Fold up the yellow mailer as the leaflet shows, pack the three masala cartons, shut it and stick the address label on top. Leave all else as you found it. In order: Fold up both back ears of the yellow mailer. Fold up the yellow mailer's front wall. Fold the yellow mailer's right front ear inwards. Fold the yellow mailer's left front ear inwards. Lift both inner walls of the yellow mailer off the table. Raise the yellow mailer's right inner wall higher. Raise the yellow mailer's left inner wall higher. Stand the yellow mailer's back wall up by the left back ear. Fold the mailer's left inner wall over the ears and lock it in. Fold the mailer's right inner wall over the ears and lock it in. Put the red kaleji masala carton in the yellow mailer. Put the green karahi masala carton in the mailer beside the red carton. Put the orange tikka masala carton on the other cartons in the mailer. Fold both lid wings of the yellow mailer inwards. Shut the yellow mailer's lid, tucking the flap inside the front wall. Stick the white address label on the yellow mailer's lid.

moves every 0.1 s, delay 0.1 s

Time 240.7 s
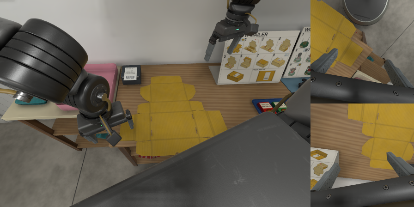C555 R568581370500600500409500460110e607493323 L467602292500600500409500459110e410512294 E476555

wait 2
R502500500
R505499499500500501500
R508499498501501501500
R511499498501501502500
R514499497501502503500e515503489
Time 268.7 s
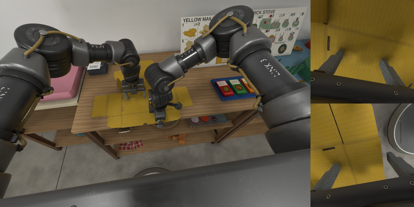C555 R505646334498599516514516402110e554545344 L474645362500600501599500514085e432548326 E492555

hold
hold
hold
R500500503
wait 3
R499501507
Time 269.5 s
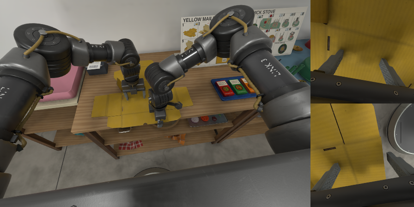C555 R505646335498599516514516402110e554545344 L474644362500600501599500514085e432548326 E492555

R499501511
R499501509
R499500504
R499497504
R499494505
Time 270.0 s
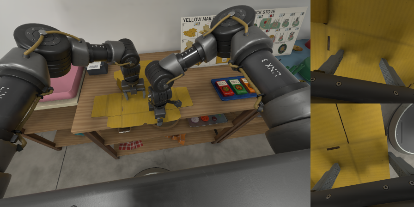C554 R505645337498599516514516402110e555545344 L474644363500600501599500514085e432548326 E492555

R498489506501500502500
R496485506502500505500
R494481508503499508500e514485499
R492479510504499510500
R491478513504499511500
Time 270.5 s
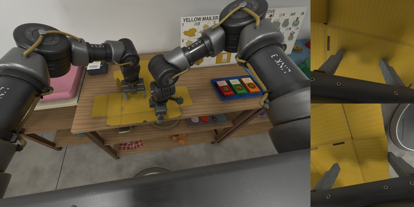C554 R504637339490598518514520403110e560539344 L474644363500600501599500515085e432548326 E492555

R491478515504498513500
R493481517504498514500
R495485518503498513500
R496492514502499509500
hold
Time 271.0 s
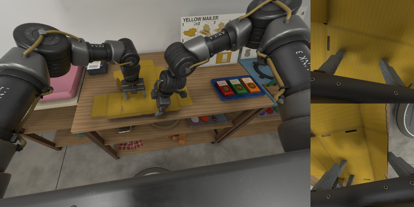C555 R501629344470593521514526405110e576538343 L474644363500600501599500515085e432548326 E492555

hold
hold
hold
R495500503499499506460
R491499505498497511460
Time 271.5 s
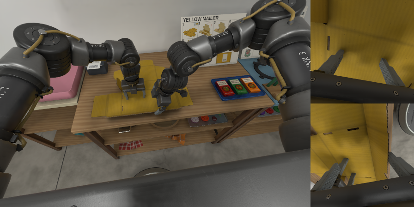C555 R501629344467592521514526405110e578539343 L474644363500600501599500515085e433548326 E492555

R490501517502496515460
R492504529507496516500
R495510532506497512460e529529495
R497515530504499508460e517522497
R497518524502500504467
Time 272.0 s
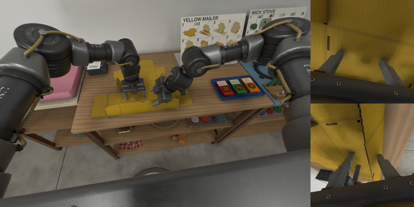C554 R497633355447582522513533407046e592552341 L474645363500600501599500515085e432548326 E492555

R498518517
R499512512
R500509509
R501501503501501499500
R502493494499502497500 L501509498
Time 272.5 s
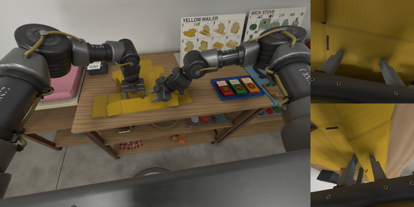C554 R497634357446582521514533407035e592554341 L474644363500600501599500515085e432548326 E492555

R503487478494503492500
R504485462489503487500
R505487458487503485500e468464505
R505489464488502488500
R504485479492501495500
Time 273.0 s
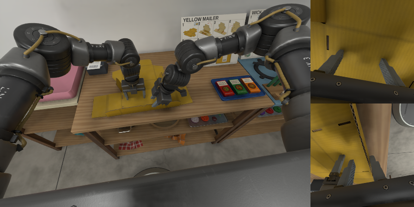C555 R500627340463593509514515402035e582540343 L474644363500600501599500514085e433548326 E492555

R502481493497500501500
R500485500500499503500
hold
R499500500
hold
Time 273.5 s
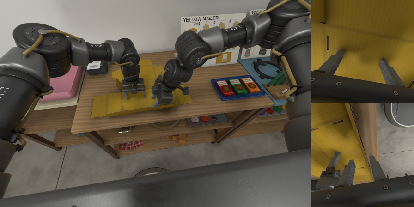C555 R500622338461592507514513402035e584537342 L474644363500600501599500515085e432548326 E492555

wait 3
R500501501
hold
hold
R507501500499500502465
R515501499499499504500
R523501498500498506500
R526501497500498507500
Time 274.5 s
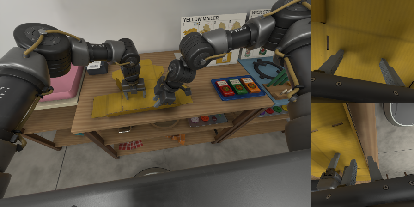C555 R504622338458591506514513402012e593540340 L474644363500600501599500515085e433548326 E492555

R527501497500498507500
R528501498499498507500e546510481
R527501498499498507500
R527502497499498507500
R528503497500497507500
